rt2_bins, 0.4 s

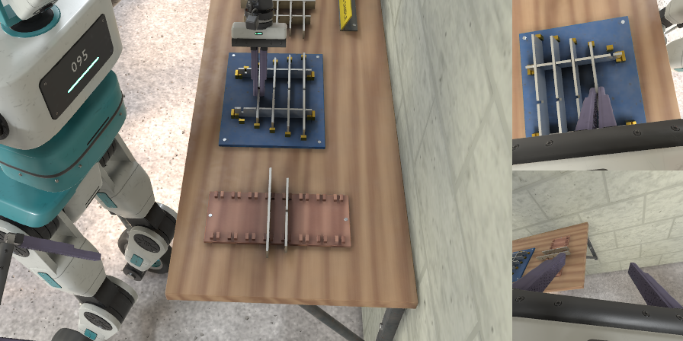R 360 -360 1076, 72 42 -55, 24 -89 -38, 128. L 333 373 848, 13 -36 -92, -94 -35 0, 5. Base. Camera 781 -628 1921, -26 56 -79, 92 40 -2

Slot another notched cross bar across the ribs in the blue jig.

0 128 128 128 128 128 128 0 128 128 127 128 128 128 216 128 128 128
